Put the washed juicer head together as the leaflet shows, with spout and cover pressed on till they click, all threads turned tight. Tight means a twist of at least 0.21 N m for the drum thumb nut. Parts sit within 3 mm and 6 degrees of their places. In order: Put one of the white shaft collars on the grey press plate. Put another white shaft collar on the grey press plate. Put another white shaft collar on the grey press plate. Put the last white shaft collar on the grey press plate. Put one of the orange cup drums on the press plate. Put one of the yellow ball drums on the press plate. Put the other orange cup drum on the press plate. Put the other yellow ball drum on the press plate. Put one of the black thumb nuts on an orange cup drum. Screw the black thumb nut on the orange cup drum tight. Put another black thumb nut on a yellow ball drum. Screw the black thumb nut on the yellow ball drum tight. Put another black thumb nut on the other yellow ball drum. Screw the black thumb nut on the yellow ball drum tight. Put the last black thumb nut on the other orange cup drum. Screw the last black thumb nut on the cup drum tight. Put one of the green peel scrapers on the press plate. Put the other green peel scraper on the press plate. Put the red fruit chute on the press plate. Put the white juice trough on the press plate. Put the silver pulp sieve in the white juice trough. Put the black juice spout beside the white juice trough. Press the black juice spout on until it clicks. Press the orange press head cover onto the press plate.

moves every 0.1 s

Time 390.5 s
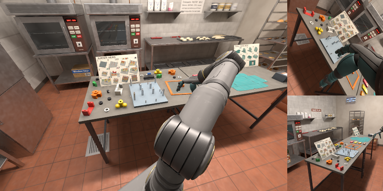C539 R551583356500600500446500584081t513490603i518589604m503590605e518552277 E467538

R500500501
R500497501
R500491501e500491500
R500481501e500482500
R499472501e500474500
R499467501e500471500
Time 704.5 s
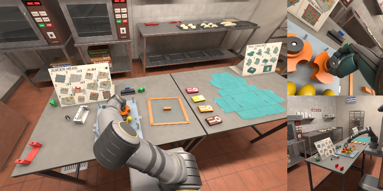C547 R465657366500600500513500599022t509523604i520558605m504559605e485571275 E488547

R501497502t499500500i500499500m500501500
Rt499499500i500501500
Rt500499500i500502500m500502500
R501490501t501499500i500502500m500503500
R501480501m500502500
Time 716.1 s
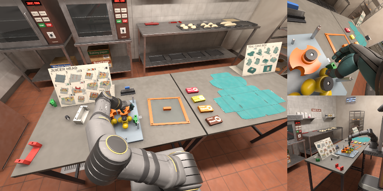C547 R471649355500600502583499555033t513516605i517562605m504562605e479577269 E488547

R449499498500474500500
R449499493500474500500
R450499489500474500500e497503490
R450499486500474500500
R451499483499474500500
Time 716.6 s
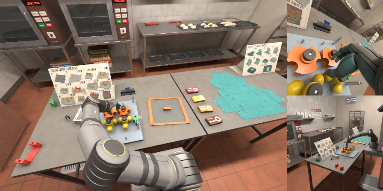C547 R451649352500600501559499581034t513516605i517563605m504562605e478578266 E488547

R452501481499475500500
R453502480499475500500
R453504479500475500500
R454507477500474500500
R454509476500474500500
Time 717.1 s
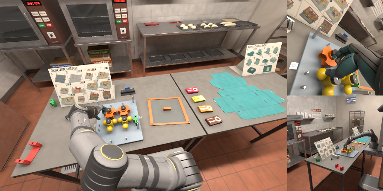C547 R432650345500600501528499596034t513516605i517563605m504562605e478579263 E488547

R455511475499474500500
R456511475499475500500
R460510477499477500500
R466508480500480501500
R477505487500486501500
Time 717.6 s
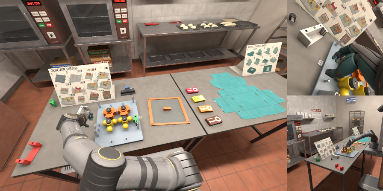C547 R415655335501600500496500600034t513516605i517563605m504562605e477581263 E488547

R488503493
hold
hold
R501500500
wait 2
B498504500
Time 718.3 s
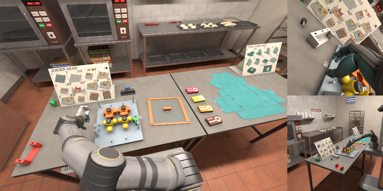C547 R412656333500600500489500599034t513516605i517563605m504562605e477581262 E488547

B496512500
B493521500
B490530500
B487538500
B485545500
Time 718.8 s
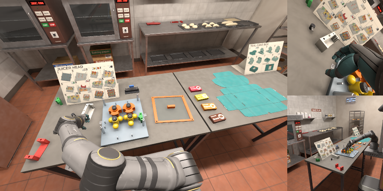C547 R412656333500600500489500599034t513516605i517563605m504562605e476581262 E488547

B482551500
B480556500
B479561500
B478565500
B477567500
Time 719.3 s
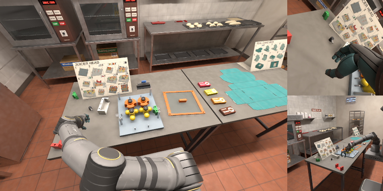C547 R412656333500600500489500599034t513516605i517563605m504562605e476581262 E488547

B476568500
B476568500
B477567500
B478565500
B479561500
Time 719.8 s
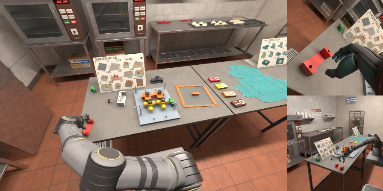C547 R412656333500600500489500599034t513516605i517563605m504562605e477581263 E488547

R501499501 B481557500
B483551500
B485545500
B487537500
B489529500
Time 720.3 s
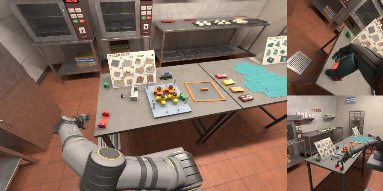C547 R413655333500600500489500599034t513516605i517563605m504562605e477581263 E488547

B492521500
B496512500
hold
hold
hold
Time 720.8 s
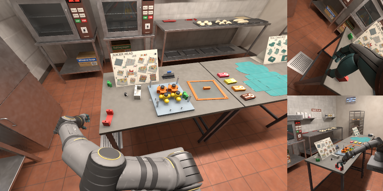C547 R412655333500600500489500599034t513516605i517563605m504562605e477581262 E488547

hold
hold
B499502498
B498506493
B496512486
